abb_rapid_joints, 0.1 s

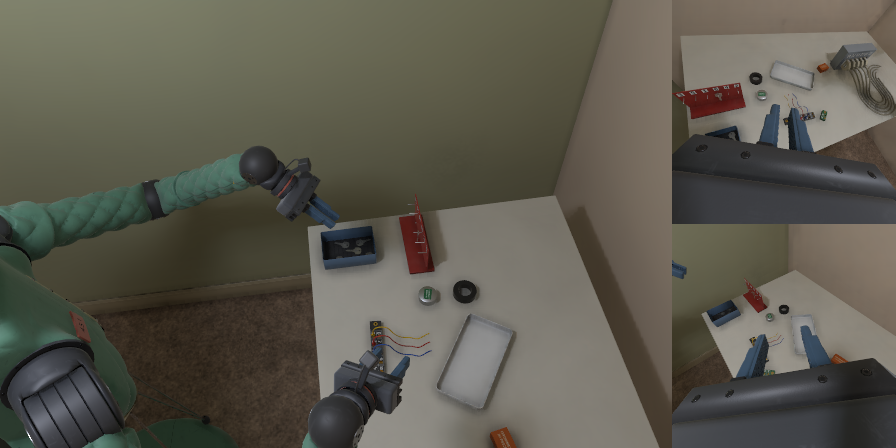R joints -9 46 37 140 -113 77 -8, 560 -488 382, 82 26 -51, 39 -90 17, 46. L joints 47 19 -44 117 -124 74 5, 717 -129 334, 33 -74 -59, -90 -43 2, 14. Torso joints 730. Camera 243 -839 1426, 34 50 -79, 75 -65 -9
T_ROB_R: MoveAbsJ [-9.0,45.6,37.4,139.8,-113.0,76.7,-7.7], vmax, fine, tool0;
T_ROB_R: g_MoveTo 46.0;
T_ROB_L: MoveAbsJ [47.4,19.4,-44.4,116.7,-124.5,73.9,4.9], vmax, fine, tool0;
T_ROB_L: g_MoveTo 13.6;
Set_torso [730.0];

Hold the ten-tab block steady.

T_ROB_R: MoveAbsJ [-10.9,43.4,33.6,138.0,-112.0,73.8,-13.0], vmax, fine, tool0;
T_ROB_L: MoveAbsJ [45.9,17.2,-48.0,116.9,-132.1,75.3,10.6], vmax, fine, tool0;
